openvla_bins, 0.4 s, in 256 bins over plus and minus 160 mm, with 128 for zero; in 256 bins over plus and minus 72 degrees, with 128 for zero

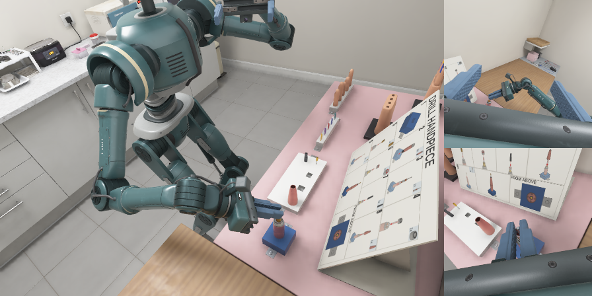R 125 146 614, 91 23 35, 12 65 -75, 8. L 49 -300 611, -12 74 -67, -99 -2 16, 110. Base. Camera 1471, -16 -73 -67

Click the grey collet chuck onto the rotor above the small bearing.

128 127 128 128 128 128 58 128 128 128 128 128 128 255 128 128 128
